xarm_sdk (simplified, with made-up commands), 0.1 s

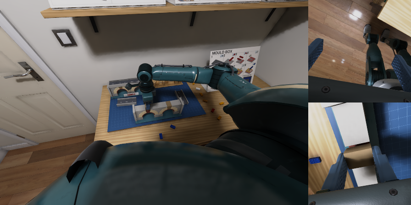R 444 -163 953, 0 0 -100, 96 -26 0, 39. L 300 301 1193, 0 0 -100, 0 -100 0, 110. Base. Head -26 50. Camera 98 -34 1410, 57 -28 -77, -44 -90 0
right.set_servo_cartesian([443.5, -163.3, 952.8, 179.8, -0.2, 74.7])
right.set_gripper_position(303)
left.set_servo_cartesian([299.7, 301.1, 1192.7, 180.0, 0.0, 0.0])
left.set_gripper_position(850)
base.move(0.0, 0.0, 0.0)
head.move(-26.4, 50.2)

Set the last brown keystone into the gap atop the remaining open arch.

right.set_servo_cartesian([442.6, -162.8, 939.8, 179.9, -0.2, 74.8])
right.set_gripper_position(272)
base.move(0.0, -0.1, 0.0)
head.move(-26.4, 50.1)
